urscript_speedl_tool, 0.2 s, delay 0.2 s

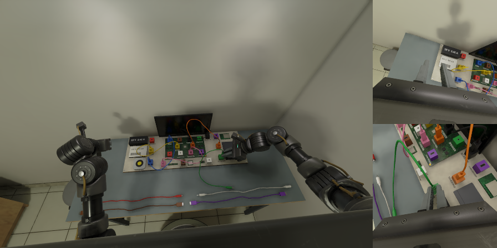R 209 760 386, -60 79 11, 19 0 98, 10. L -370 600 353, -10 81 58, 99 0 16, 29. Base. Head -5 52. Camera 826, 0 79 62, 100 0 0

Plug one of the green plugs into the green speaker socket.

speedl(in_tool([0.001, 0.000, 0.003, 0.03, -0.04, 0.02]), a=5) # right
rq_move(255) # right
speedl(in_tool([0.000, 0.000, 0.000, 0.00, 0.00, 0.00]), a=5) # left
rq_move(188) # left
set_base([0.000, 0.000, 0.00])
set_head([0.00, 0.00])
